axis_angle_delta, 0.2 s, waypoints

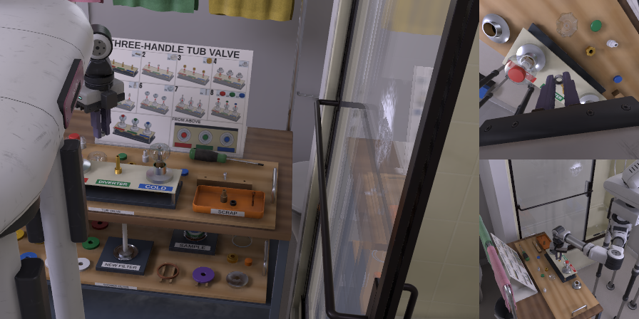R 626 -155 999, 0 1 -100, 71 -71 -1, 14. Base. Camera -644 -339 1700, 85 -10 -52, -8 -99 7

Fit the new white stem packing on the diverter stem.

position: -3.9 -3.9 -0.6; rotation: -0.55 0.82 -0.16 0.2; gripper: 1.2
base: 0.0 0.0 0.0
